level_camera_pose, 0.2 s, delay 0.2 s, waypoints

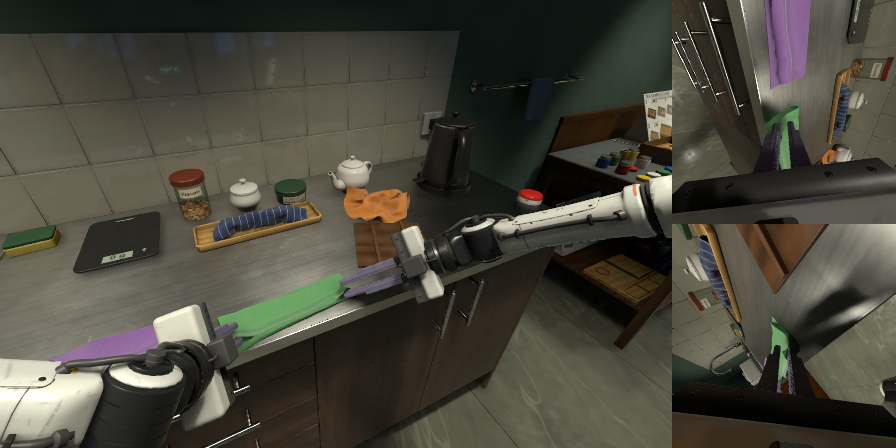R 26 431 433, -86 50 8, 36 71 -61, 14. L -175 433 321, -4 66 75, -36 -71 61, 14. Base. Head -25 33. Camera 1373, 0 55 84, 100 0 0
R506608358414550508536571439014 L456608330496566575464429561014 B500500500 E500500

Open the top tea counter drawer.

R511604358414550507536570438014 L456605326496567574464430562014
